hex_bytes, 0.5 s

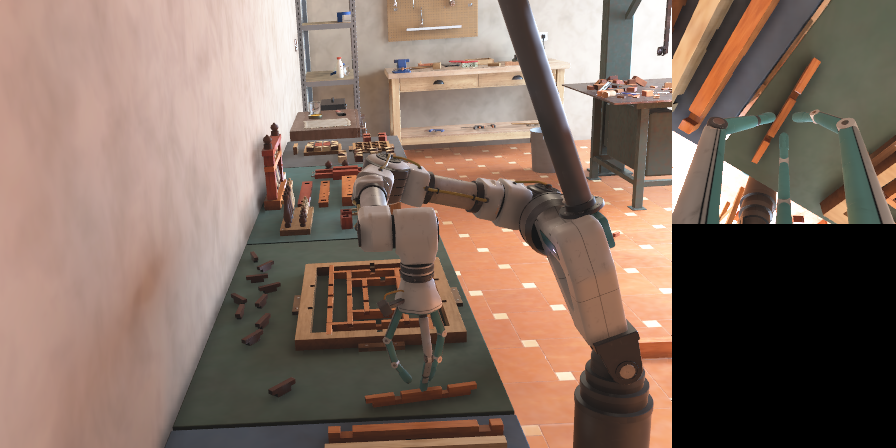R 117 669 1165, 0 100 0, -15 0 99, 30, tips 0 -22 200, 18 11 199, -19 11 200. Base. Camera 710, -2 29 96, 100 6 0

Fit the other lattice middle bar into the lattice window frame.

8007F4916800800800CFF800800800800800800800800800800800800
